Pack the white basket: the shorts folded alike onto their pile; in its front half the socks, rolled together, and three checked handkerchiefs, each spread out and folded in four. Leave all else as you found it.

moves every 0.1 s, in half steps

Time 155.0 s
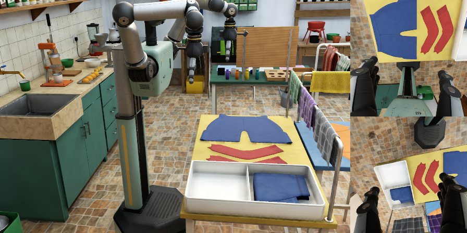C522 R518592608500600501526499596126t500425645i523574647m500574647r477574647e444526623 L569592705500600500473500404126t500576645i523426647m500426647r477426647e524524770

R498498504 L498498504
B504500502
B513500507
B526500513
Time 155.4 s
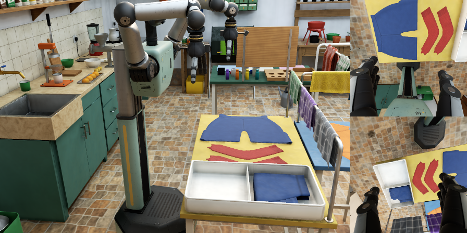C522 R522592608501600501525499597126t500425645i523574647m500574647r477574647e447526622 L571592706500600500475501403126t500576645i523426647m500426647r477426647e526524769

L508504501 B538500518
B545501522
B547501524
B547501524
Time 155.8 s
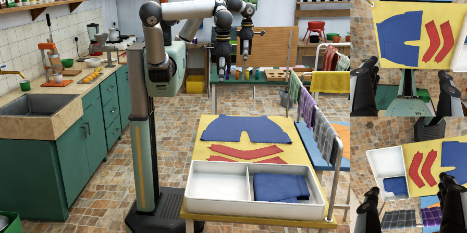C522 R552593608500600501518499598126t500425645i523574647m500574647r477574647e472526618 L594593709499600501481501402126t500576645i523426647m500426647r477426647e541524770

B541501521
B531501515
B519500509
hold
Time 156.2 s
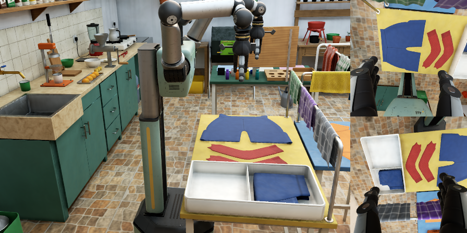C522 R568593610499600501514499599126t500425645i523574647m500574647r477574647e491526616 L607592713499600500486500401126t500576645i523426647m500426647r477426647e553524771

hold
hold
hold
hold
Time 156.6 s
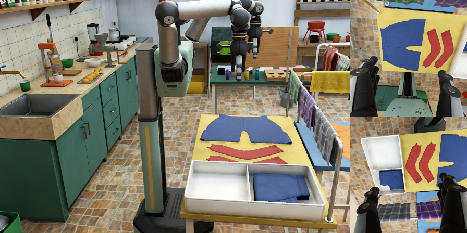C522 R566592610500600501514499599126t500425645i523574647m500574647r477574647e491526616 L604592712500600501485501401126t500576645i523426647m500426647r477426647e553524771

hold
hold
hold
hold
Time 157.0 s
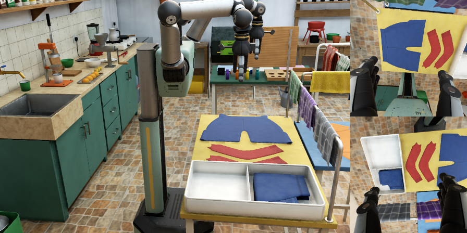C522 R567592610500600501514499599126t500425645i523574647m500574647r477574647e492526616 L605592712500600501485501401126t500576645i523426647m500426647r477426647e553524771

hold
R500496503 L498498504
R503488503e506488501 L501490502e502490496
R500472503e504472499 L500472503e502474496
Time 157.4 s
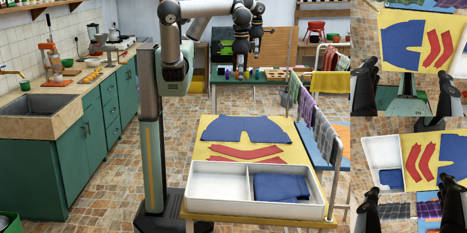C522 R567590610500600501514499599126t500425645i523574647m500574647r477574647e492525616 L605590712500600501485501401126t500576645i523426647m500426647r477426647e553523771

R497456503e504460502 L498456504e501462494
R495448504e505456506 L495450504e497458493
R495450504e505456506 L495452504e497458493
R497458503e506460501 L497458503e501460494
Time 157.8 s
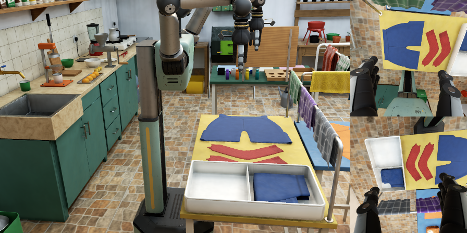C522 R567580610500600501514499599126t500425645i523574647m500574647r477574647e492516617 L605580712500600500485500401126t500576645i523426647m500426647r477426647e552514770

R500470503e504466492 L498470501e508466501
R500486503e502480490 L498486501e511480504
hold
hold
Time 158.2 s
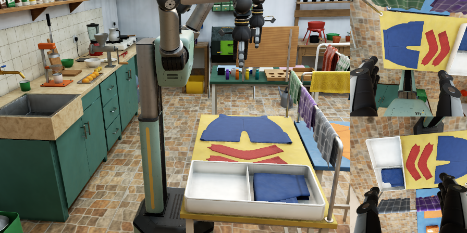C522 R567578610500600501514499599126t500425645i523574647m500574647r477574647e492511616 L605578712500600501485500401126t500576645i523426647m500426647r477426647e553509771

hold
hold
hold
L498498504
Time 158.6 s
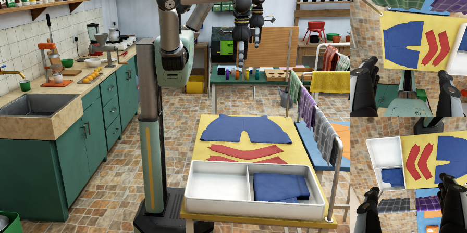C522 R567577610500600501514499599126t500425645i523574647m500574647r477574647e491511616 L605577712500600500485500401126t500576645i523426647m500426647r477426647e553509771

R496498498500502497500
R493496495502504496500
R491496492503506495500
R490496488504508492500
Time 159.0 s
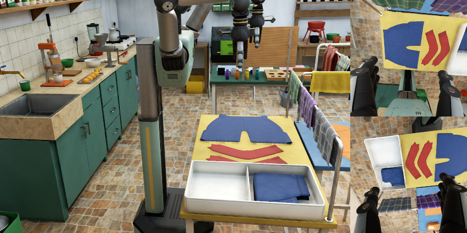C522 R566577608503600503518497598126t500425645i523574647m500574647r477574647e489513614 L605577712500600501485500401126t500576645i523426647m500426647r477426647e553509771

R489498486505510491500
R487498484507510489500
R488500482506512488500e466522476
R487502480507514487500e462528474
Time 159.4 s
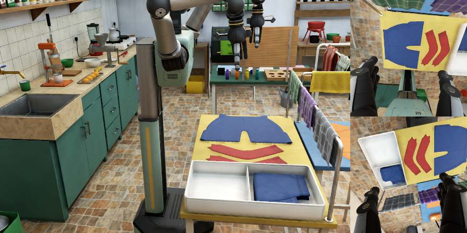C522 R564578604513599507526490596126t500425645i523574647m500574647r477574647e482517608 L605577712500600501485500401126t500576645i523426647m500426647r477426647e553509771

R488504482510514484500e461536467
R491506482512514483500e461544464
R495508484515514483500e463552460
R497510487516514482500e466558458
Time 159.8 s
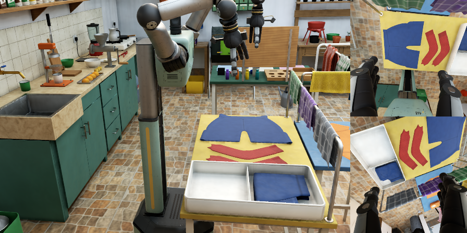C522 R563579599526595515534476591126t500425645i523574647m500574647r477574647e472527600 L605577712500600501485500401126t500576645i523426647m500426647r477426647e553509771

R504512492516514482500e469564458
R509514498518514481500e473570457
R517512505521512481500
R522512511522510480500
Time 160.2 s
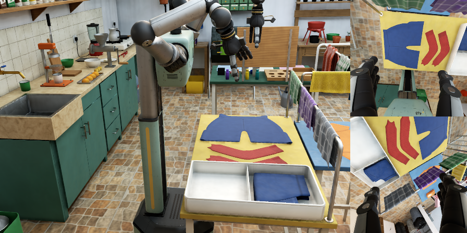C522 R567582599542587526538458582126t500425645i523574647m500574647r477574647e466543591 L605577712500600500485500401126t500576645i523426647m500426647r477426647e553509771

R531510519522508480500
R538508528521506481500
R543508537523504484500
R550510547524502486500e540586463
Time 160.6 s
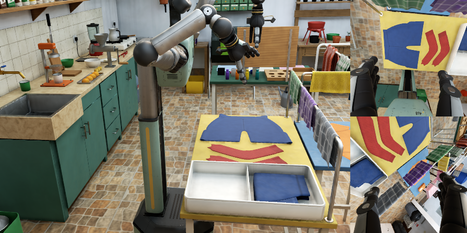C522 R576585606554575538534439572126t500425645i523574647m500574647r477574647e468561582 L605577712500600501485500401126t500576645i523426647m500426647r477426647e553509771

R557518555524500488500e554588465
R567534567522498492500e571580471
R573554575518496501500e583566479
R568568579512492508500e588556488
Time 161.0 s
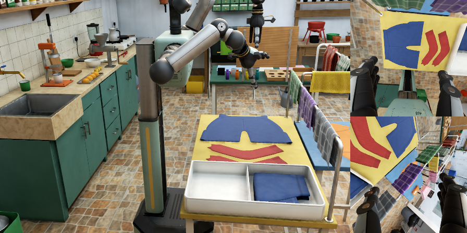C522 R591595621554567551532428562126t500425645i523574647m500574647r477574647e483578576 L605577712500600501485501401126t500576645i523426647m500426647r477426647e553509771

R559580583506490511500e591548491
R550580585500490513500e587530500
R541584590497490515500e589522508
R533580592493488513500e588514511
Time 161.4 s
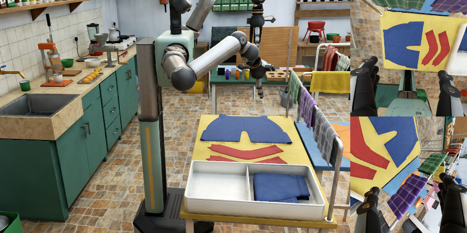C522 R602613640542572555534432565126t500425645i523574647m500574647r477574647e504586576 L605577712500600501485501401126t500576645i523426647m500426647r477426647e553509771

R525580592489488512500e589510516
R519576587484488513500e587500522
R512574582480486511500e588494527
R508568573479486509500e582488532
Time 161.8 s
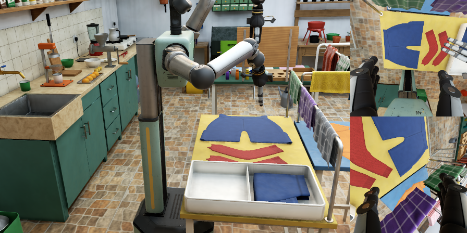C522 R606628656532581550532442574126t500425645i523574647m500574647r477574647e523586580 L605578712500600501485501401126t500576645i523426647m500426647r477426647e553509771

R500564564478488508500e573478534
R497560554475488504500e569476535
R495554542474490503500e563476534
R494552531473490501500e558470538
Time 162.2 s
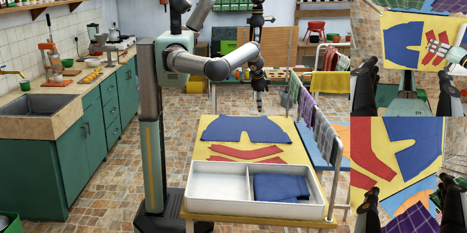C522 R606642667524590536527458587126t500425645i523574647m500574647r477574647e539581588 L605577712500600501485501401126t500576645i523426647m500426647r477426647e553509771

R493546521473490501500e552466536
R493542513474492500500e546464538
R495536507475494497500e541466539
R496530498475494497500e537470537
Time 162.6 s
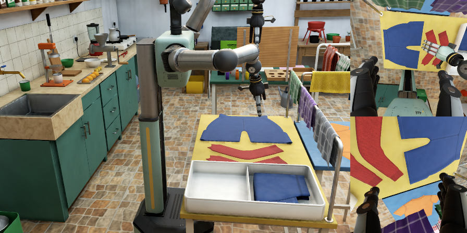C522 R605653669522596517521478595126t500425645i523574647m500574647r477574647e549573596 L605577712500600501485501401126t500576645i523426647m500426647r477426647e553509771

R497526493478494498500e531472532
R498522491480494498500e525476528
R500516490482496497500e523478528
R498512488485496497500e517480525
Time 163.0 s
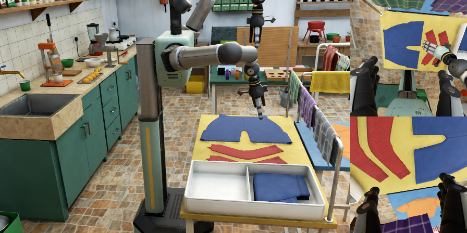C522 R605658666524597503517492598126t500425645i523574647m500574647r477574647e554568602 L605577712500600501485500401126t500576645i523426647m500426647r477426647e553509771

R500508490486496498500e514482517
R500506490489498499500e513490516
R499504493493500498500e508492514
R497502497496500498500
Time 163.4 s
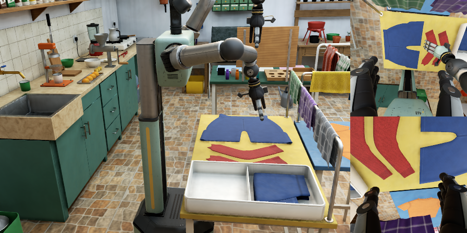C522 R606660664525597497515499599126t500425645i523574647m500574647r477574647e556564605 L605577712500600501485500401126t500576645i523426647m500426647r477426647e553509771

hold
hold
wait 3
R498496504
hold
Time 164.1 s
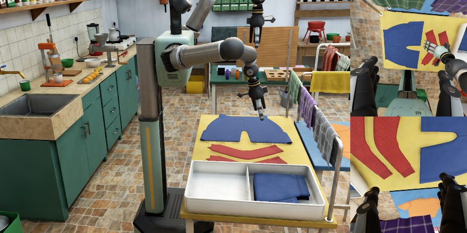C522 R605660664525597497515499599126t500425645i523574647m500574647r477574647e556564605 L605577712500600501485500401126t500576645i523426647m500426647r477426647e553509771

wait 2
Ri500503499r500503499
Ri500512495r500512495
Ri500518491r500518491
Ri500518490r500518490
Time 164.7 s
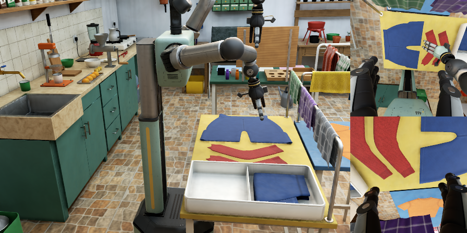C522 R605660664525597497515499599126t500425645i523584643m500574647r477584643e556564605 L605577712500600501485500401126t500576645i523426647m500426647r477426647e553509771

Ri500518487r500518487
Ri500513490r500513490
hold
Ri500504496r500504496
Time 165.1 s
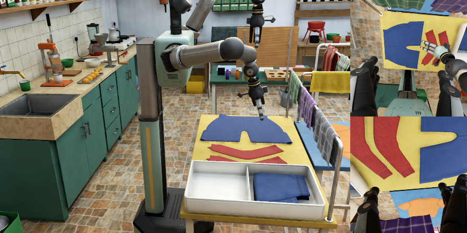C522 R605660664525597497515499599126t500424645i523601631m500574647r477601631e556564605 L605577712500600501485500401126t500576645i523426647m500426647r477426647e553509771

Ri500502498r500502498
Ri500502498r500502498 Li500497499r500497499
Ri500504496r500504496 Li500489495r500489495
Ri500504496 Li500482491r500482491
